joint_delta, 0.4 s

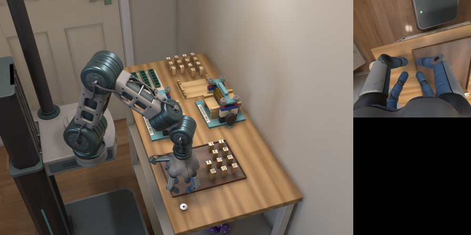R joints 89 -55 13 121 -1 47 -63, 335 -343 76, 0 1 -100, 86 51 0, 36, tips 0 -28 157, 28 0 157, 0 27 157, -28 0 157. Torso joints 588. Base. Camera 52 -1112 1141, 24 70 -68, 95 -32 0

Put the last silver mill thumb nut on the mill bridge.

R526538568442503484310499t500501500i500500500m500499500r501500500 B500500500
